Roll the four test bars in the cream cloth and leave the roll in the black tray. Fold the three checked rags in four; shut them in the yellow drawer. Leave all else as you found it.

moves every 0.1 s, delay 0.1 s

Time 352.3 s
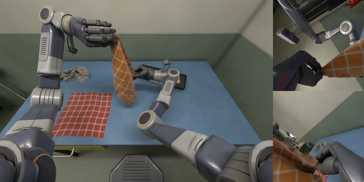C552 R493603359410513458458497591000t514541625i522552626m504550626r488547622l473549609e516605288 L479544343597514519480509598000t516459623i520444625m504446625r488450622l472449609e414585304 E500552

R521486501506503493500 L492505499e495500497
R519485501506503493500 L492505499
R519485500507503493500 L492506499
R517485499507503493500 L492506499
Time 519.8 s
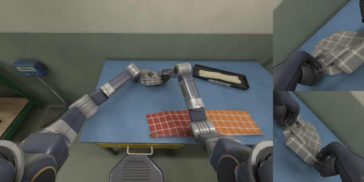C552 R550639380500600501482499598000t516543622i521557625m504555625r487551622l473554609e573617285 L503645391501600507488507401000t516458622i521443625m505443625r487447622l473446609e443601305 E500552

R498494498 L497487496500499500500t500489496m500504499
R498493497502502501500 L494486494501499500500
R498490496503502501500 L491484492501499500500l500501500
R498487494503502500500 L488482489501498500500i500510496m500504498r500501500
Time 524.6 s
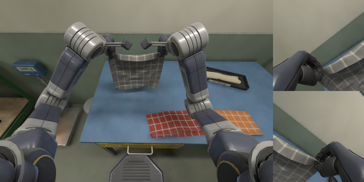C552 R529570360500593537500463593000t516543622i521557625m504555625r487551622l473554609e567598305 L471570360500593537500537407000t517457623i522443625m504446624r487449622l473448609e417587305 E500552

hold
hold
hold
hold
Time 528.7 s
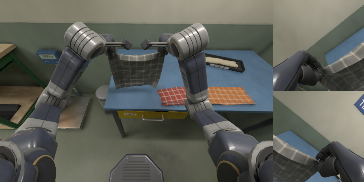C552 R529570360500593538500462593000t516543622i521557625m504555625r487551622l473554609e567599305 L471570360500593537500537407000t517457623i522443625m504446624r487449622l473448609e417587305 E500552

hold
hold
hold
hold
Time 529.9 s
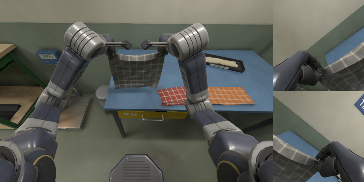C552 R529570360500593538500462593000t516543622i521557625m504555625r487551622l473554609e567599305 L471570360500593537500537407000t517457623i522443625m504446624r487449622l473448609e417587305 E500552

hold
hold
hold
hold
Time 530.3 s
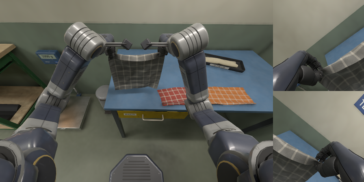C552 R529570360500593538500462593000t516543622i521557625m504555625r487551622l473554609e567599305 L471570360500593537500537407000t517457623i522443625m504446624r487449622l473448609e417587305 E500552

hold
hold
hold
hold
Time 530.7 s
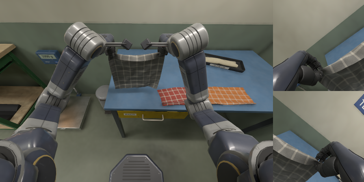C552 R529570360500593538500462593000t516543622i521557625m504555625r487551622l473554609e567599305 L471570360500593537500537407000t517457623i522443625m504446624r487449622l473448609e417587305 E500552

hold
hold
hold
hold
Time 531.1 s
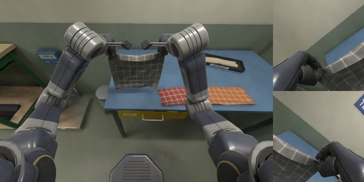C552 R529570360500593538500462593000t516543622i521557625m504555625r487551622l473554609e567599305 L471570360500593537500537407000t517457623i522443625m504446624r487449622l473448609e417587305 E500552

hold
R499502485 L499502485
R499506472501500500500 L498506472501500500500
R499507469 L497507470
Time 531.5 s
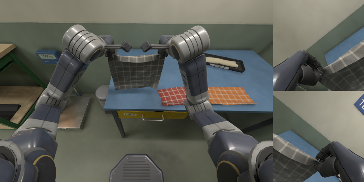C552 R529571356500593538500462593000t516543622i521557625m504555625r487551622l473554609e567599304 L471571356500593538500538407000t517457623i522443625m504446624r487449622l473448609e417588304 E500552

R499507473501501500500 L497507473501500500500
R498508479 L498508479
R499509483500500500500 L498510483
R499509486 L498510486501501500500
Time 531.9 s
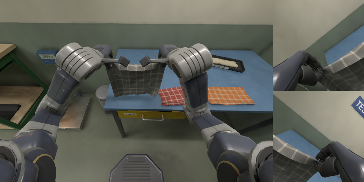C552 R528574346500592539500461592000t516543622i521557625m504555625r487551622l473554609e566604302 L470575346500592539500539408000t517457623i522443625m504446624r487449622l473448609e416593302 E500552

R500509488501500500500 L499509489e494508491
R500510491 L500509492
R500510495 L500510495
R500510501498500500500 L500510501498500500500
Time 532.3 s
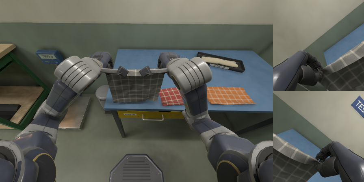C552 R528579342500591540500460591000t516543622i521557625m504555625r487551622l473554609e567609298 L470579342501592540499540408000t517457623i522443625m504446624r487449622l473448609e414597298 E500552

R500510506495500500500 L500511506495500500500
R500511511494500500500 L501511510494500500500
R500512514494500500500 L501511514494500500500
R501513516494500500500 L500512516494500500500
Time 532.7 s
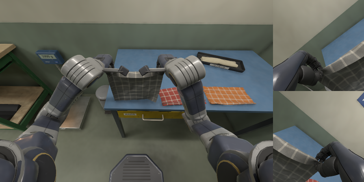C552 R528584345500594534500466594000t516543622i521557625m504555625r487551622l473554609e567611295 L470584345500594533500533406000t517457623i522443625m504446624r487449622l473448609e414599296 E500552

R501513516494500500500 L500513516495500500500
R501514516495500500500e504501498 L500515516495500500500
R500516516496500500500 L501516516495500500500
R500517517496500500500 L501517517495500500500
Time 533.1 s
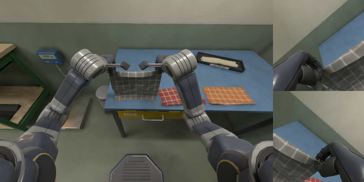C552 R528591352500597525500475597000t516543622i521557625m504555625r487551622l473554609e567611295 L470591353500597525499525403000t517457623i522443625m504446624r487449622l473448609e415601295 E500552

R500518518495500500500 L500519518496500500500e499501498
R500519519495500500500 L500519519496500500500e500501499
R500519519495500500500 L500519519495500500500
R501519518496500500500 L500518518495500500500
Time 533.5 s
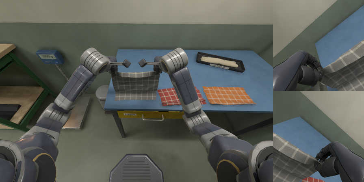C552 R528599361500599517500483599000t516543622i521557625m504555625r487551622l473554609e567612294 L470600361500598517499517402000t517457623i522443625m504446624r487449622l473448609e415602295 E500552

R501518517496500501500 L500517517496500500500
R500517516497500501500 L501517516497500500500
R500515516498500500500 L501516515498500500500
R500515515498500500500 L500515515498500500500
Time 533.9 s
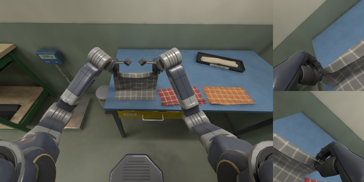C552 R528608369500599511500489599000t516543622i521557625m504555625r487551622l473554609e567612294 L470608369500599511499511401000t517457623i522443625m504446624r487449622l473448609e417602296 E500552

R501515514498500500500 L500515514498500500500
R501514514498500500500 L500514514498500500500
R500514514 L500514514
R500514514499501500500 L500514514499500500500
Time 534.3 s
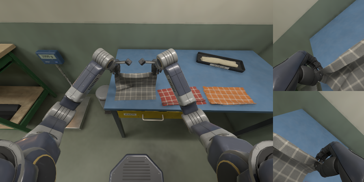C552 R528615376500600507500493600000t516543622i521557625m504555625r487551622l473554609e566612294 L470615376500600507499507400000t517457623i522443625m504446624r487449622l473448609e419602297 E500552

R500514514498500500500 L501514514498500500500e504495506
R500513515498500500500 L501513515498500500500
R501513516498500500500 L500513516498500500500
R501512516 L500512516
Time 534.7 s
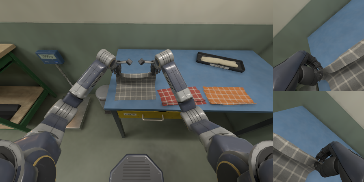C552 R528621382500600504501496600000t516543622i521557625m504555625r487551622l473554609e565610296 L470621383500600504499504400000t517457623i522443625m504446624r487449622l473448609e421601299 E500552

R500512516499500500500 L500512516499500500500
R500512517 L501512517
R501512518 L500512518500500500500
R500512518499500500500 L500512518499500500500
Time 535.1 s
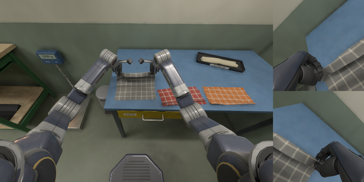C552 R528627390500600502500498600000t516543622i521557625m504555625r487551622l473554609e563607299 L470627391500600502499502400000t517457623i522443625m504446624r487449622l473448609e425599301 E500552

R500511518 L500511518
R500511518 L500510519
R500510517500500500500 L500510517500500500500
R501505510 L500506510
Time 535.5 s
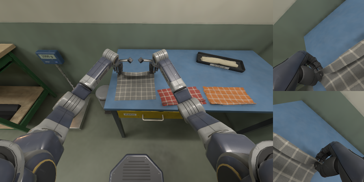C552 R528633399500600500500500600000t516543622i521557625m504555625r487551622l473554609e560603303 L470633399500600500499500400000t517457623i522443625m504446624r487449622l473448609e429596305 E500552

hold
hold
R500499498
hold
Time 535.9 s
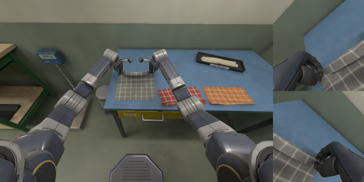C552 R528633401500600500500500600000t516543622i521557625m504555625r487551622l473554609e559601304 L470634401500600500499500400000t517457623i522443625m504446624r487449622l473448609e431595306 E500552

hold
hold
R500499490497499500500 L500500488497499500500
R500500480494498500500e506502498 L500500478494498500500
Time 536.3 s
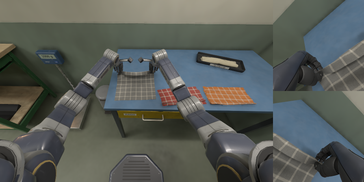C552 R528634400500600500500500600000t516543622i521557625m504555625r487551622l473554609e559601304 L470634400500600500499500400000t517457623i522443625m504446624r487449622l473448609e431595306 E500552

R500501476493498500500 L500500475493497500500e494502497
R500501477493498500500 L500500476493497500500
R500501480492499500500 L500501478493499500500
R500501481492500500500 L500502480492500500500
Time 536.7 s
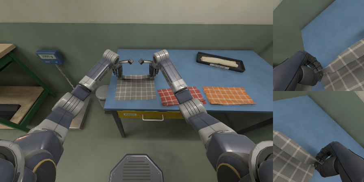C552 R528634391501599489497511599000t516543622i521557625m504555625r487551622l473554609e562604302 L470634390500599490503490401000t517457623i522443625m504446624r487449622l473448609e428597304 E500552

R500501482492500500500 L500502481491500500500
R500502482492500500500 L500501481492500500500
R500501483492500500500 L500500481492500500500
R500501482492500500500 L500501481492500500500
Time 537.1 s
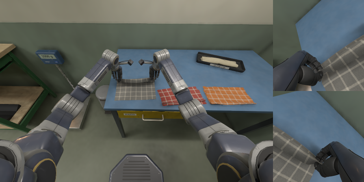C552 R528635382501597477497523597000t516543622i521557625m504555625r487551622l473554609e562604302 L470635381501597477503477403000t517457623i522443625m504446624r487449622l473448609e428598303 E500552

R499501482492500500500 L500501481492500499500
R500502481492500500500 L500502480492500499500
R500501480492500500500 L500502479492500500500
R500502478492500499500 L500502478492500500500
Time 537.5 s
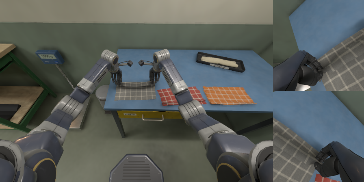C552 R528636374501594466498534594000t516543622i521557625m504555625r487551622l473554609e562605301 L470636372501594466503466406000t516457623i522443625m504446624r487449622l473448609e427599302 E500552

R500503477492500499500 L500502477492500500500i499510497e496502497
R500503477492500500500 L499503476492500500500
R500503476492500500500 L500503475493500500500
R500503477493500500500 L500503476493500500500r500501500
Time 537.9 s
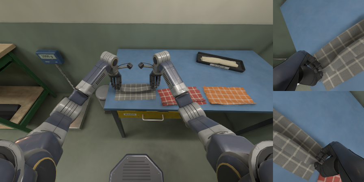C552 R528637364501589455498545589000t516543622i521557625m504555625r487551622l473554609e562607300 L470637362501589455503455411000t516457623i522444626m504446624r487449622l473448609e426601301 E500552

R500502485 L500501485i499510496
L500500495
R501499499499499500500 L500500499499501500500
hold
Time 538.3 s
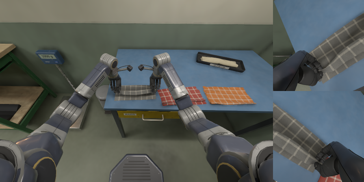C552 R528638359501587450498550587000t516543622i521557625m504555625r487551622l473554609e562609298 L470638357501587450503450413000t516457623i522444626m504446624r487450622l473448609e425603299 E500552

R500499500500500500500 L500499499500500500500
L500499499
R500500498 L500500498
R500504494 L500504494
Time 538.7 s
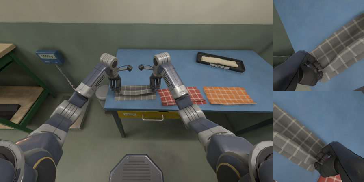C552 R528638359501587450497550587000t516543622i521557625m504555625r487551622l473554609e562609298 L470638357501587450502450413000t516457623i522444626m504446624r487450622l473448609e425603299 E500552

R500507490499500500500 L500507490499500500500
R500508489 L500507490
R500507491 L500507491499500500500
R500507492501500500500 L500507492501500500500
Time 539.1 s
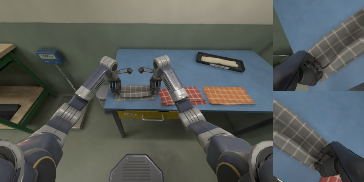C552 R528641356501586449497551586000t516543622i521557625m504555625r487551622l473554609e562611296 L470641353501586449502449414000t516457623i522444626m504446624r487450622l473448609e425605297 E500552

R500506493503500500500 L500506493503500500500
R500506494504500500500 L500506494504500500500
R500504495505500500500 L500504495505500500500
R500503496508500500500 L500503496509500500500
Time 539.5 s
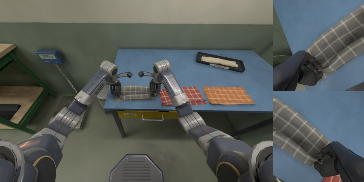C552 R528644353501588453497547588000t516543622i521557625m504555625r487551622l473554609e563615291 L470644351501588453502453412000t516457623i522444626m504446624r487450622l473448609e424609293 E500552

R500502497512500500500 L500502497512500500500
R501501498513500500500 L500501498513500501500
R501501498513500501500e506511481 L501500498513500501500e494509484
R500501497513500501500 L501501497512500500500
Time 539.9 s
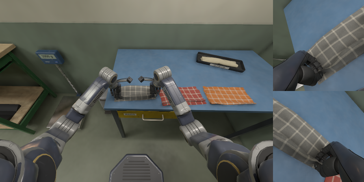C552 R528645353501595469497531595000t516543622i521557625m504555625r487551622l473554609e564620284 L470645351501595469503469405000t516457623i522444626m504446624r487450622l473448609e422614286 E500552

R500501497513500500500 L500501497512500500500
R500501497512500500500 L500501497512500500500
R500501497511500500500 L500501497512500500500
R500501498511500500500 L500501497511500500500
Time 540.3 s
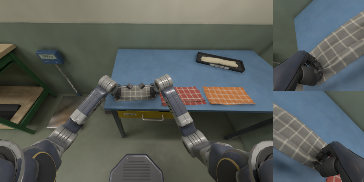C552 R528646353500599488497512599000t516543622i521557625m504555625r487551622l473554609e565626275 L470646351501599488503488401000t516457622i522444626m504446624r487450622l473448609e420619278 E500552

R500501498510500500500t501510496 L500501498510500501500
R501501498506500500500 L501501498507500501500
hold
R500500499501500500500
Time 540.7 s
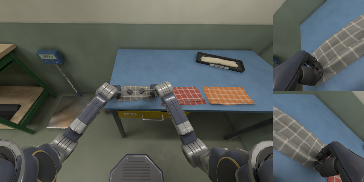C552 R528646353500600500497500600000t516543622i521557625m504555625r487551622l473554609e564629267 L470646351500600501503501400000t516457622i522443626m504446624r487450622l473448609e421623270 E500552

hold
hold
R500501499502500500500 L500501499502500500500
R500501499503500501500 L500501499503500500500
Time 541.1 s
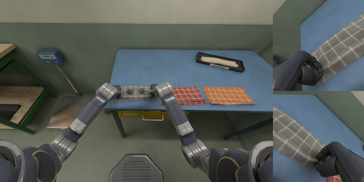C552 R528646353500600501497499600000t516543622i521557625m504555625r487551622l473554609e564629266 L470646351500600501503501400000t516457622i522443626m504446624r487450622l473448609e421623270 E500552

R501501498503500501500t500506498i500493498m501498499r500502500l500501500 L500501498503500500500t500493497i499508497m500501499r500498500l500498500
R501501499t500497501i500499499m500503500r500507500l500506500 Lt499503501i499501499m500496501r500493500l500495500
Rt499491502i500503500m500505500r501508500l500505499 Lt499509502i499497500m500494501r500489500l500490500
Rt499489502i500504500m500506501r500508500l500506500 L500501500501500500500t499511502i500496500m500494501r500492500l500492500
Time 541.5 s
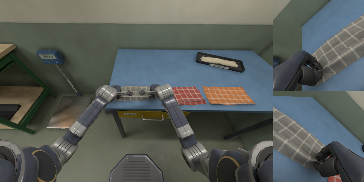C552 R528647353499600504497496600000t516542623i521557625m504556625r487555621l473557609e564630263 L470647351500600504503504400000t516458623i521443625m504444625r487446622l473444609e422625267 E500552

R500500500t499487502i500507501m500506501r500507500l500507500 L500501500500500500500t499514502i500492500m500492501r500493500l500494500
Rt500491501i500505500m500505501l500507500 L500501500t500512502l500496500
R500500501t500490501i500505500m500508500r500506500l500507500 L500501500499500500500t500515501i500492500m500491500r500494500l500493500
R500500501499500500500i500502500r500503500l500504500 L500501501t500514501i500497500m500495500l500495500
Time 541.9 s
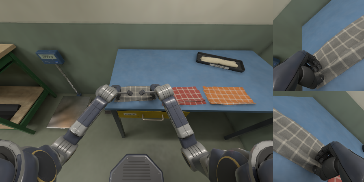C552 R528647354499600504497496600018t515531624i521564625m504563625r487564621l473565609e564630263 L470646352500600504503504400017t515468624i521436625m504436625r487437622l473436609e422625268 E500552

R500500502t500489500i500505500m500509500r500505500l500506500 L500502502499500500500t500516500i500496500m500494500r500494500l500494500
R500500503m500504500l500504500 L500502502t501513500i500497500m500497500r500495500l500495500
R500500503499500500500t500489499i500506500m500504500r500506500l500506500 L500502502499500500500t501513500i500495500m500496500r500494500l500494500
R500500502t501490500i500505500m500503500r500505500l500505500 L501501502499500500500t501512500i500494500m500496500r500494500l500494500
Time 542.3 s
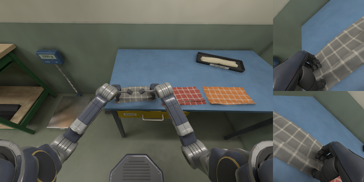C552 R528647355500600503497497600034t515521624i521569625m504571625r487569621l473571609e564629265 L470646353500600503503503400037t515481624i521431625m504429625r487430622l473428609e422624269 E500552

R500500502t501491500i500506500m500506500r500506500l500506500 L501501502t501510500i500495500m500496500r500495500l500495500
R500500503t500497500i500506500m500508500r500506500l500505500 L500501502t501509500i500494500m500494500r500494500l500494500
R500500503t500498500i500505500m500508500r500505500l500505500 L500501502500500500500t501506500
R500500503t500497500i500505500m500509500r500506500l500505500 L500501502t501506500i500494500m500494500r500494500l500494500
